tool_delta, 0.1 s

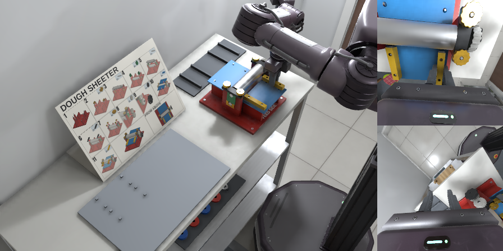R 349 1020 1369, -1 100 0, 18 0 -98, 36. L 309 1104 1111, 0 100 0, 64 1 77, 15. Base. Camera 1206, 0 77 63, 100 0 0

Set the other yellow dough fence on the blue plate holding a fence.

R500500500500500500500 L500499507500500500485 B500500500
